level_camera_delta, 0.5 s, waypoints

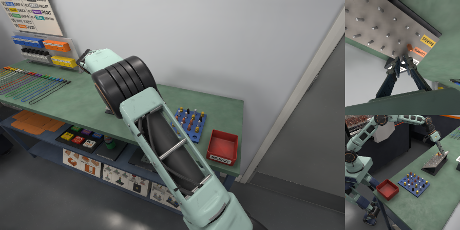R -268 447 703, 7 79 61, -85 36 -38, 16. Base. Camera 562, 0 66 75, 100 0 0

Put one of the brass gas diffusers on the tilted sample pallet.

R499491494500500501511 B500500500
